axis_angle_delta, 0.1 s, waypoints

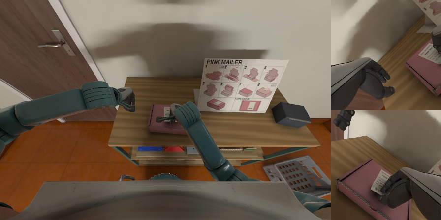R 419 -32 847, -7 14 -99, 99 -7 -8, 11, tips 15 33 124, 21 56 124, 4 62 123. L 449 162 925, 2 0 -100, -100 8 -2, 23, tips 15 -28 124, 21 -66 126, 4 -66 126. Base. Head 0 56. Camera 135 0 1357, 56 0 -83, 0 -100 0

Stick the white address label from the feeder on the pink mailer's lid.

right position: -0.3 0.0 -1.2; rotation: -0.05 0.98 -0.18 1.3; gripper: 0.0; thumb: 0.2 1.4 -0.3; index: 0.0 -0.3 -0.1; middle: 0.0 -0.1 0.2
left position: 0.2 0.0 0.0; rotation: 0.03 1.00 -0.02 0.1; gripper: 2.3; thumb: 0.0 0.0 0.0; index: 0.0 0.0 0.0; middle: 0.0 0.0 0.0
base: 0.0 0.0 0.0
head: 0.1 -0.1
